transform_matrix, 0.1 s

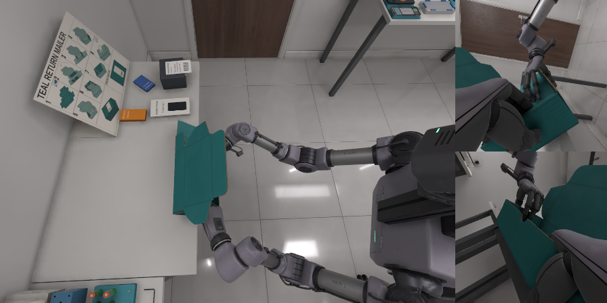R 698 -19 781, 55 60 -58, -6 72 69, 96, tips 16 -8 124, 26 106 124, 5 109 125, -16 107 122, -39 101 104. L 632 141 845, 72 -10 -68, -14 95 -28, 15, tips 15 -33 123, 22 -63 125, 5 -63 125, -11 -41 61, -27 -38 55. Base. Camera 528 241 1667, 9 -39 -91, -95 -30 3
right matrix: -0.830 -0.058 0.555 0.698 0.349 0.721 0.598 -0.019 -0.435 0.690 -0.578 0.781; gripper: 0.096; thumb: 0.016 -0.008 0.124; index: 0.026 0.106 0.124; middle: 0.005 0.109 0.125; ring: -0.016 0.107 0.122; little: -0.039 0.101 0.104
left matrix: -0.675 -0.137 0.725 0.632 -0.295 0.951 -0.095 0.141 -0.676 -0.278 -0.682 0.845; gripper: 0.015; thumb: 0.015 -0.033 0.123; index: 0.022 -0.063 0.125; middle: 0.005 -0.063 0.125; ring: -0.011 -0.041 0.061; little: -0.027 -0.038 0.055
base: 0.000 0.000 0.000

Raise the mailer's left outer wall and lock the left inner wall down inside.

right matrix: -0.851 -0.049 0.524 0.704 0.331 0.724 0.605 -0.013 -0.409 0.688 -0.599 0.768; gripper: 0.085; thumb: 0.015 -0.008 0.124; middle: 0.004 0.097 0.128; ring: -0.016 0.105 0.122; little: -0.040 0.102 0.103
left matrix: -0.672 -0.154 0.725 0.635 -0.295 0.953 -0.071 0.141 -0.680 -0.261 -0.686 0.848; gripper: 0.001; thumb: 0.016 -0.040 0.121; index: 0.022 -0.060 0.124; middle: 0.005 -0.061 0.124
